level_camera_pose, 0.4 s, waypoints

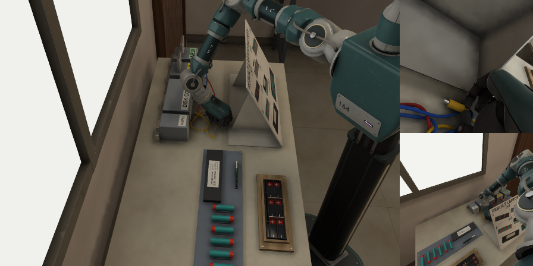R 81 1012 1050, 2 100 3, 95 -1 -30, 0, tips 17 36 106, 20 53 108, 6 44 72, -10 40 63, -21 39 57. Base. Camera 1012, 0 71 70, 100 -1 0
R520753512502600503595499470000t500500500i500500500m500500500r500500500l500500500 B500500500

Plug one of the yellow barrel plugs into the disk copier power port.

R520749513t501506497i500494496m500500495r500500495l501500497
